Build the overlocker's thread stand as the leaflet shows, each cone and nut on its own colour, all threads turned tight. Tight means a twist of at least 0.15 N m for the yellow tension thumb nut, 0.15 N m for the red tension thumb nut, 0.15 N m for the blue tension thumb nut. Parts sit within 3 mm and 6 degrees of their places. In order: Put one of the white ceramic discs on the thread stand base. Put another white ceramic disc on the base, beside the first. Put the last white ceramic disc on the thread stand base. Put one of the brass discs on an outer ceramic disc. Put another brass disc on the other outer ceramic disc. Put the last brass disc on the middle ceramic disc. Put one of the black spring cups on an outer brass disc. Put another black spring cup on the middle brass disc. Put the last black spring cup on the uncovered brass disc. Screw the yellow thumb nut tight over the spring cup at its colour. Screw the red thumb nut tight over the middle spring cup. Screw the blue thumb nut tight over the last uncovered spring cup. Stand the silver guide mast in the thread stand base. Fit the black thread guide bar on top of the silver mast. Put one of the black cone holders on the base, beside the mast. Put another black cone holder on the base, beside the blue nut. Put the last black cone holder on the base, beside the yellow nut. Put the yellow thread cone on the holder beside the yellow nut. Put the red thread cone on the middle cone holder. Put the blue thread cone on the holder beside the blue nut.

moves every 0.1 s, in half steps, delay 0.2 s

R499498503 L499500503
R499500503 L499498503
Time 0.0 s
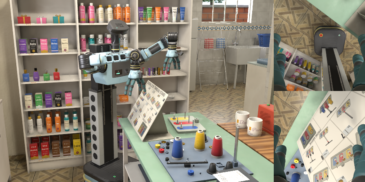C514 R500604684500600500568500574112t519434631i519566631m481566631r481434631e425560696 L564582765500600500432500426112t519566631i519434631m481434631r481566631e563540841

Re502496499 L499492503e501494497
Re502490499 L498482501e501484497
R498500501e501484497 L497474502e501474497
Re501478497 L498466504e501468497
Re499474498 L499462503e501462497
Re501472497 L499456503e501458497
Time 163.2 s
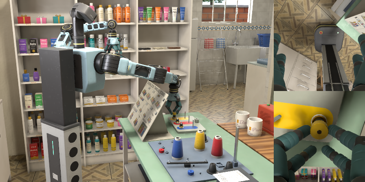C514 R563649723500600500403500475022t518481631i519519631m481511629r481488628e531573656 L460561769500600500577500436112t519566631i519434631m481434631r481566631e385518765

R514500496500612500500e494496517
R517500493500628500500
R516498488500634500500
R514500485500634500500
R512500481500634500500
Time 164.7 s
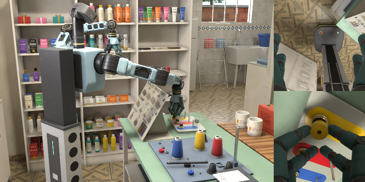C514 R566649715500600500588500547022t518481631i519519631m481508628r481490628e533574648 L460561769500600500577500436112t519566631i519434631m481434631r481566631e385518765

R477500500500634500500
R477500504500636500500
R480500509500636500500e496504509
R482500513500634500500
R486500515500634500500
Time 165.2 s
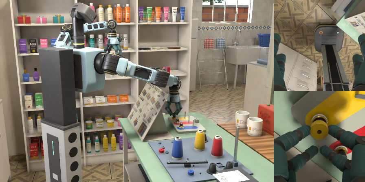C514 R562649715500600500584500445022t518481631i519519631m481508628r481490628e533576645 L460561770500600500577500436112t519566631i519434631m481434631r481566631e385518765

R489500518500630500500
R493500516500612500500
R495500512500586500500
R497500506500550500500
hold
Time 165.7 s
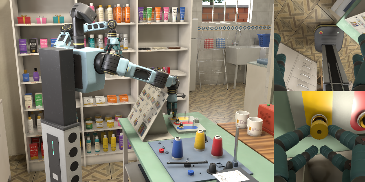C514 R559649719500600500501500400022t518481631i519519631m481508628r481490628e532577648 L460561769500600500577500436112t519566631i519434631m481434631r481566631e385518765

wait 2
Rt500506498i500492498
Rt500502499i500497499
Rt500499500i500501500m500501500r500499500
Rt500497500i500503500m500503500r500497500
Rt500495500i500505500m500506500r500494500
Rt500494500i500506500m500512502r500490502
Rt500498500i500503500m500512502r500490502
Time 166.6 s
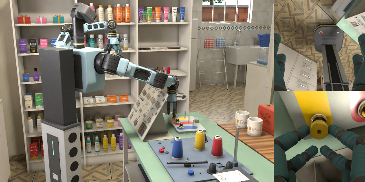C514 R559649719500600500486500401026t518479631i519521631m481509628r481489628e531578650 L460561769500600500577500436112t519566631i519434631m481434631r481566631e385518765

Rm500510502r500491502
R499496498502496499500i500499500r500494502
R497498495502478499500m500504501e503492498
R497498490500450500500
R500498484500416500500
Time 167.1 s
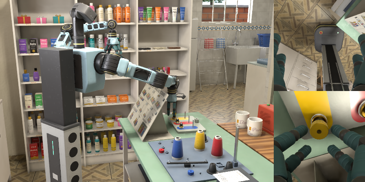C514 R559649719500600500486500401034t518475631i519525631m481522630r481478630e532578649 L460561769500600500577500436112t519566631i519434631m481434631r481566631e385518765

R502498480500388500500
R507498480500372500500
R510500481500366500500
R514500485500366500500e504490500
R516498488500366500500e503490505
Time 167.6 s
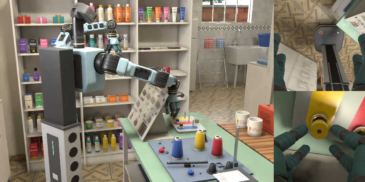C514 R560649716500600500551500414033t518475631i519524631m481524631r481476631e533576646 L460561769500600500577500436112t519566631i519434631m481434631r481566631e385518765

R519496493500366500500e502490511
R519498496500364500500e499494514
R519498501500364500500
R519498505499366498500
R517498509499366498500
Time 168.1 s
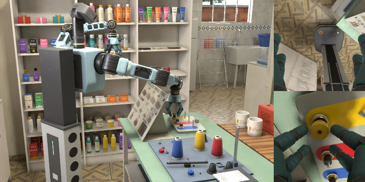C514 R564649714500600500600500493033t518475631i519524631m481524631r481476631e534574646 L460561769500600500577500436112t519566631i519434631m481434631r481566631e385518765

R512498514500366500500
R509498516500364500500
R505498520500364500500e486494536
R502498520502364499500e488494535
R498496520502366499500e488494532
